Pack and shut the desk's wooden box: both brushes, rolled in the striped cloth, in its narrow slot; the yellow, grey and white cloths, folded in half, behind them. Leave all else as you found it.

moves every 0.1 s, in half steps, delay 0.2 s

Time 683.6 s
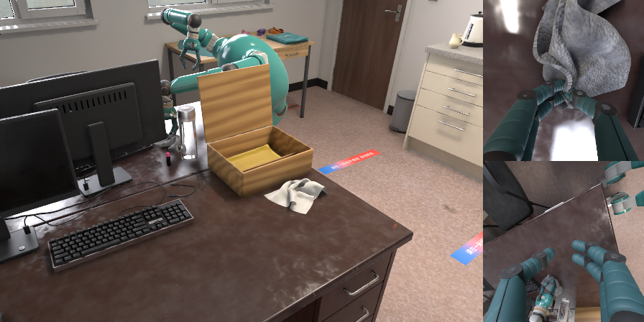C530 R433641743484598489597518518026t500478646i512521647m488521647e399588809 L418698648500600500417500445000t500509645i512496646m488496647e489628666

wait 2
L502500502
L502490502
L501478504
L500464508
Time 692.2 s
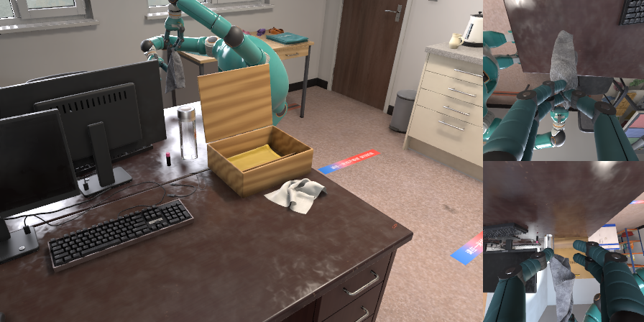C530 R399654735546554430584500555029t500476646i512523647m488523647e381634849 L423605696487597521417500444000t500508645i512497646m488497647e494589679

R500508500 L500502500500520500500
R502508500 L500502500500524500500
R502510500 L500502502500526500500
R500512500 L500502502500528500500
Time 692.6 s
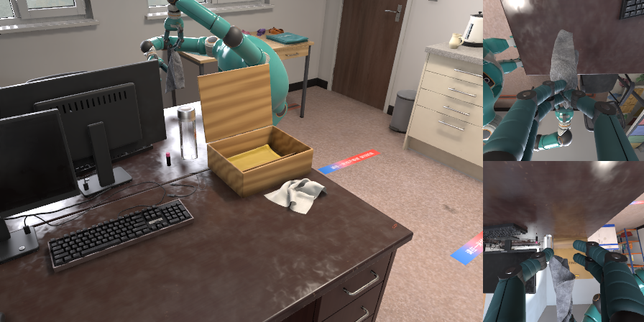C530 R399655735547554430583500556029t500476646i512523647m488523647e381635848 L423605696489597522412500453000t500508645i512497646m488497647e493589680

R500510500 L500502500500528500500
R500508500 L500502500498528500500e494494510
R500510500t500499500i500501500m500501500 L500502500498528500500e499486513
R500510500 L500502502500528500500e499484513
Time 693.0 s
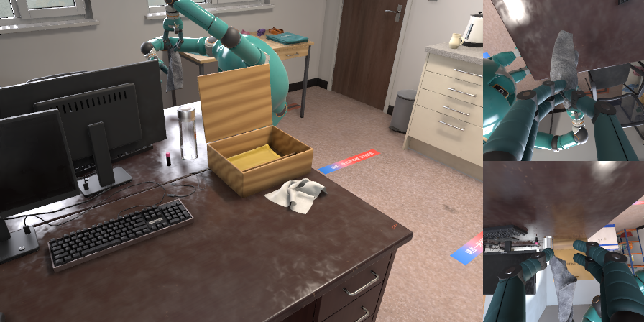C530 R399657735547554430583500556029t500476646i512523647m488523647e381636848 L424606696493597524404500473000t500508645i512497646m488497647e490590681

R500510500 L500502500500528500500e497484513
R500512500 L500502500500528500500e497484515
R500512500 L500502500500528500500e496484517
R500510500 L500502502498528500500e496484517
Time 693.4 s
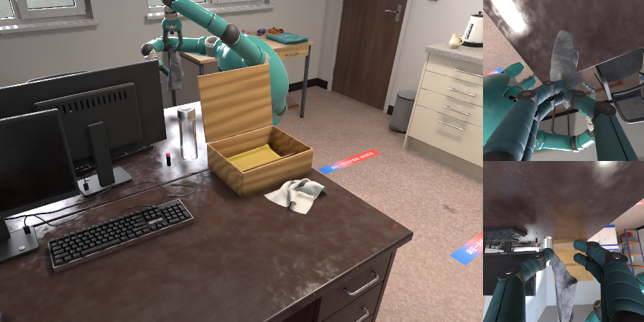C530 R399659735547554430583500556031t500476646i512523647m488523647e381637849 L424606696499597525400500494000t500508645i512497646m488497647e489587683

R500508500 L500502502498528500500e496484517
R500510500 L500502500500528500500e494484520
R500510500 L500502500500528500500e495484522
R500510500 L500502500500528500500e495484522
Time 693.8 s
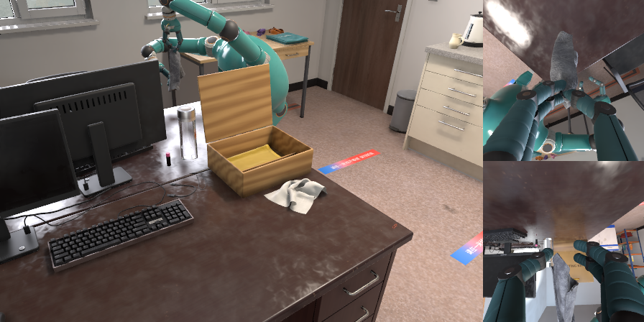C530 R399661735547554430583500556031t500476646i512523647m488523647e381638849 L424607696504597524401500516000t500508645i512497646m488497647e488583687

R500510500 L500502502500528500500e494484520
R500510500 L500502502500526500500e494488520
R500508500 L500502500498522500500
R500506500 L500502500498516500500e497492513
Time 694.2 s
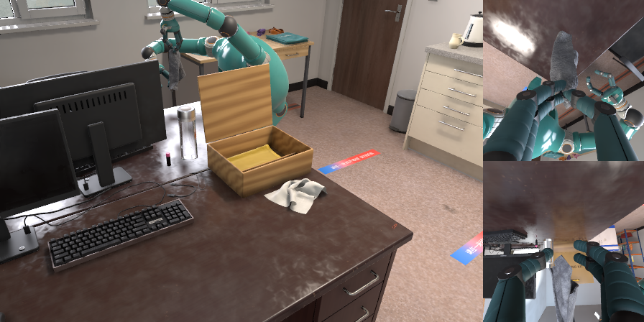C530 R399664735547554430583500556031t500476646i512523647m488523647e381639849 L424607697509597523407500537000t500508645i512497646m488497647e487580692

L500500500500510500500
R500502502
hold
hold
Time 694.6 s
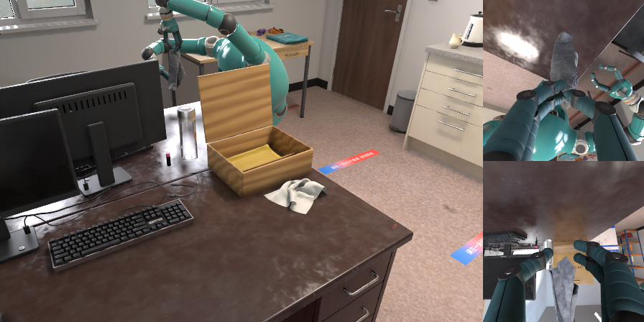C530 R399665735547554430583500556031t500476646i512523647m488523647e381639849 L424607697512597521412500548000t500508645i512497646m488497647e486578695

hold
hold
hold
hold
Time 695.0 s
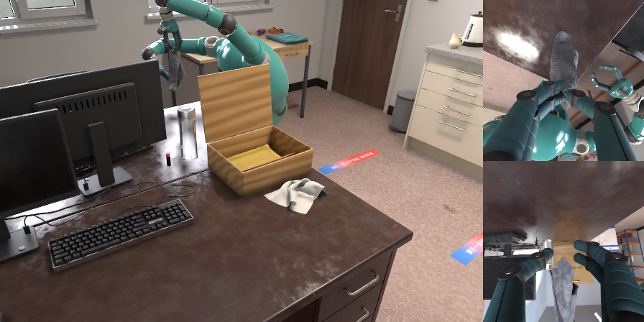C530 R399665735547554430583500556031t500476646i512523647m488523647e381639849 L424607697512597521413500549000t500508645i512497646m488497647e486578695

hold
hold
hold
hold
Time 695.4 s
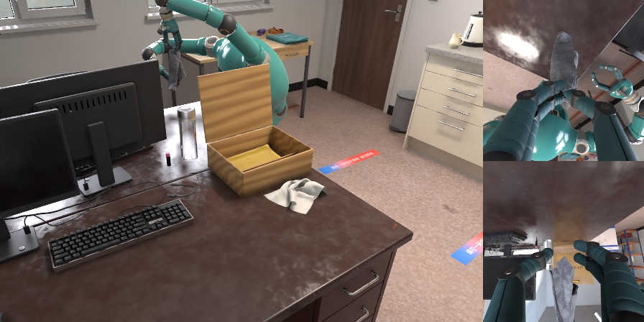C530 R399665735547554430583500556031t500476646i512523647m488523647e381639849 L424607697512597521413500548000t500508645i512497646m488497647e486578695

hold
hold
hold
hold
